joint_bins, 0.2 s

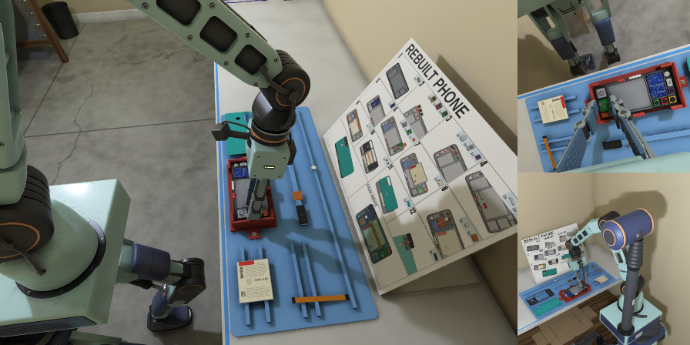R joints -23 20 -9 117 0 56 15, 379 83 49, -20 -10 -98, 0 99 -10, 28. Torso joints 307. Camera 369 -263 578, 4 63 -78, 99 -11 -3

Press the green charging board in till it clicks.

129 118 128 139 128 113 125 52 128
